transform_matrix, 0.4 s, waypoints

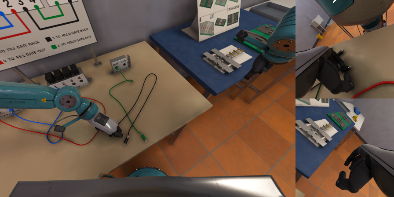R 454 -382 180, 0 0 -100, 50 -87 0, 10, tips 17 29 106, 18 65 107, 6 44 74. L 313 142 -5, 0 0 -100, 34 94 0, 10, tips 17 -28 106, 18 -62 107, 6 -44 74. Base. Head -1 56. Camera 154 -2 493, 56 -1 -83, -2 -100 0
right matrix: 0.867 0.499 0.001 0.454 0.499 -0.867 -0.001 -0.382 0.000 0.001 -1.000 0.180; gripper: 0.010; thumb: 0.017 0.029 0.106; index: 0.018 0.065 0.107; middle: 0.006 0.044 0.074
left matrix: -0.939 0.343 -0.004 0.313 0.343 0.939 -0.002 0.142 0.003 -0.003 -1.000 -0.005; gripper: 0.010; thumb: 0.017 -0.028 0.106; index: 0.018 -0.062 0.107; middle: 0.006 -0.044 0.074
base: 0.000 0.000 0.000
head: -0.021 0.978

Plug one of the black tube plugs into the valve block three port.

right matrix: 0.867 0.499 0.001 0.455 0.499 -0.867 -0.001 -0.382 0.000 0.001 -1.000 0.180; gripper: 0.011; thumb: 0.017 0.028 0.106
left matrix: -0.939 0.344 -0.005 0.312 0.344 0.939 0.000 0.143 0.005 -0.002 -1.000 -0.006; gripper: 0.002; thumb: 0.017 -0.033 0.107; index: 0.018 -0.055 0.108; middle: 0.006 -0.044 0.075
base: 0.000 0.000 0.001
head: -0.018 0.976
